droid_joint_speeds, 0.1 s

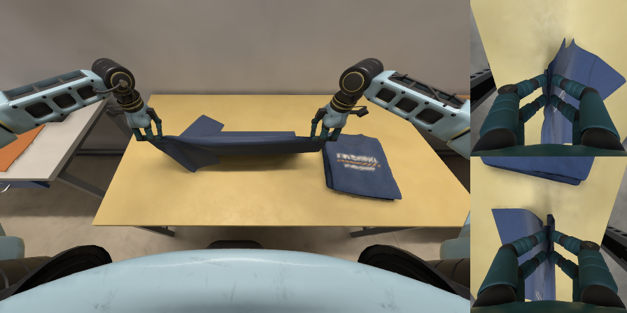R joints 85 62 -87 99 88 -89 -143, 486 -301 233, 0 0 -100, -100 0 0, 2, tips 18 -9 129, 19 9 129, -19 8 129, -19 -10 129. L joints 95 60 -99 99 -88 85 39, 488 290 232, -1 0 -100, 100 0 -1, 2, tips 18 10 129, 19 -8 128, -19 -8 129, -19 8 129. Torso joints 781. Base. Head 0 57. Camera 124 0 668, 54 0 -84, 0 -100 0

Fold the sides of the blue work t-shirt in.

[-0.02, 0.01, -0.01, 0.01, -0.01, 0.03, 0.01, 1.00, 0.000, 0.000, 0.000, 0.000, 0.000, 0.000, 0.000, 0.000, 0.000, 0.000, 0.000, 0.000, 0.00, 0.00, -0.02, 0.00, 0.00, -0.02, 0.00, 1.00, 0.000, 0.000, 0.000, 0.000, 0.000, 0.000, 0.000, 0.000, 0.000, 0.000, 0.000, 0.000, 0.090, 0.000, 0.000, 0.00, 0.00, 0.00]
